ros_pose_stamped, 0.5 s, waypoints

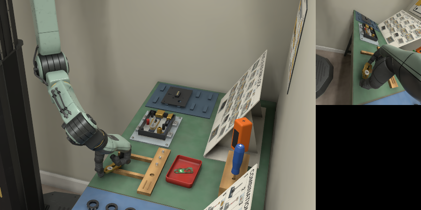R 364 -228 24, -3 5 -100, 62 79 2, 44, tips 20 12 149, 20 98 150, 8 53 90, -13 49 79. Base. Camera 631 -1249 899, -10 85 -52, 99 14 4
pose: {position: {x: 0.3640, y: -0.2279, z: 0.0235}, orientation: {x: -0.325, y: -0.945, z: -0.018, w: 0.023}}
gripper: {position: 0.0437}
thumb: {thumb_x: 0.0198, thumb_y: 0.0124, thumb_z: 0.1491}
index: {index_x: 0.0197, index_y: 0.0978, index_z: 0.1499}
middle: {middle_x: 0.0082, middle_y: 0.0525, middle_z: 0.0900}
ring: {ring_x: -0.0132, ring_y: 0.0487, ring_z: 0.0794}
base: {forward: 0.0000, left: 0.0000, turn_left: 0.000}

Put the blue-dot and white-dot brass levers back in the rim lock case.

pose: {position: {x: 0.3640, y: -0.2279, z: 0.0236}, orientation: {x: -0.325, y: -0.945, z: -0.018, w: 0.023}}
gripper: {position: 0.0244}
thumb: {thumb_x: 0.0198, thumb_y: 0.0186, thumb_z: 0.1491}
index: {index_x: 0.0196, index_y: 0.0908, index_z: 0.1500}
middle: {middle_x: 0.0082, middle_y: 0.0515, middle_z: 0.0860}
ring: {ring_x: -0.0132, ring_y: 0.0487, ring_z: 0.0754}
